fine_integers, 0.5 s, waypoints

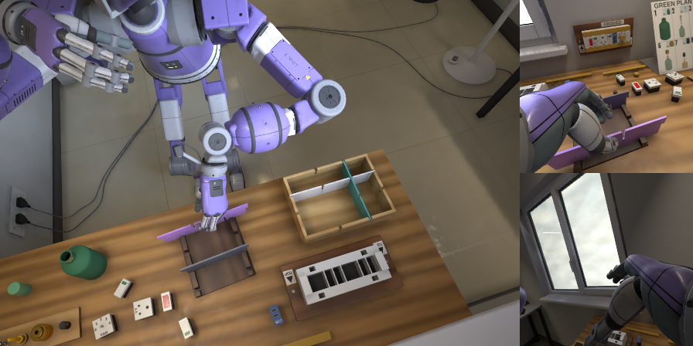R 383 36 548, 1 85 -53, 89 23 39, 96, tips 15 -12 123, 21 106 124, 4 106 125, -13 107 122. L 493 52 101, 11 -43 -89, -97 -24 -1, 32, tips 15 -23 125, 24 -70 126, 7 -71 125, -10 -40 66. Base. Camera 777 210 896, -44 1 -90, 12 99 -4
38300,3552,54836,-12523,-20206,-11361,9600,1497,-1203,12307,2111,10565,12424,396,10633,12532,-1254,10668,12163,49275,5203,10064,22147,-17332,5305,3241,1484,-2301,12453,2392,-7016,12557,656,-7067,12528,-1026,-4012,6551,0,0,0

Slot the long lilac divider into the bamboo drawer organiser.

38304,3530,54800,-12522,-20297,-11356,9600,1492,-1200,12307,2113,10562,12425,393,10631,12533,-1256,10666,12164,49235,5249,9212,22162,-17277,5333,2749,1484,-2701,12453,2392,-6616,12557,655,-6767,12528,-1029,-4013,6516,36,-30,-1
